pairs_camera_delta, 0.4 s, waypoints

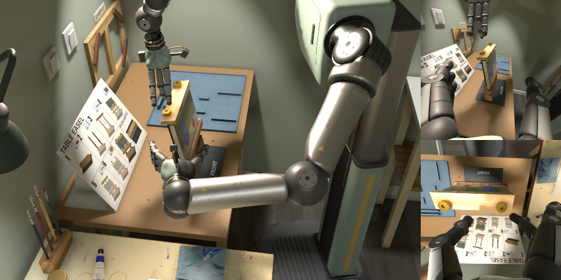R -140 -169 1487, 15 76 63, -5 65 -76, 68, tips 0 -44 145, 23 98 133, 0 42 146, -23 99 132. L -89 28 1329, -5 -54 84, 100 -5 3, 126, tips 0 76 145, 23 -74 147, 0 -74 147, -23 -74 147. Base. Camera 1249, -3 -75 -66

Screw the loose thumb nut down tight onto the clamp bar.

R: position x=+38 y=-75 z=+64 rotation rx=+0.8 ry=-6.7 rz=+7.7 grip=+2 thumb thumb_x=+0 thumb_y=-1 thumb_z=+0 index index_x=+0 index_y=+4 index_z=-4 middle middle_x=+0 middle_y=+1 middle_z=+0 ring ring_x=+0 ring_y=+3 ring_z=-3 | L: position x=+0 y=-3 z=+2 rotation rx=-0.2 ry=+0.0 rz=+0.0 | base forward=+0 left=+0 turn_left=+0.0
